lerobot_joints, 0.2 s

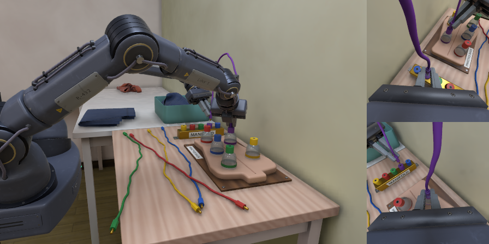R joints -2 54 15 63 4 36 -54, 700 -6 114, 41 58 -70, 81 -58 0, 12. L joints 25 58 36 51 -7 61 -74, 697 197 100, 30 -64 -71, -91 -42 0, 12. Torso joints 434. Base. Camera 291 -810 363, 27 92 -27, 96 -27 1
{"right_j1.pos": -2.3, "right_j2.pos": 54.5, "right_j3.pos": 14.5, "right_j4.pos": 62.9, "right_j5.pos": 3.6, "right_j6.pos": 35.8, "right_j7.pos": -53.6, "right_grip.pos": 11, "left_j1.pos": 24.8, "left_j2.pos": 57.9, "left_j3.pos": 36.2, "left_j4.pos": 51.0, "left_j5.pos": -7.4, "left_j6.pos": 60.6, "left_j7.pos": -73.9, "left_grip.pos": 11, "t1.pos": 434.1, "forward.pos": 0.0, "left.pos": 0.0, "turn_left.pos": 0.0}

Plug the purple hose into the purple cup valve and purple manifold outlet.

{"right_j1.pos": -2.2, "right_j2.pos": 54.6, "right_j3.pos": 14.7, "right_j4.pos": 62.8, "right_j5.pos": 3.8, "right_j6.pos": 35.6, "right_j7.pos": -53.8, "right_grip.pos": 0, "left_j1.pos": 25.3, "left_j2.pos": 58.1, "left_j3.pos": 36.2, "left_j4.pos": 51.3, "left_j5.pos": -7.4, "left_j6.pos": 60.7, "left_j7.pos": -74.2, "left_grip.pos": 0, "t1.pos": 434.5, "forward.pos": 0.0, "left.pos": 0.0, "turn_left.pos": 0.0}
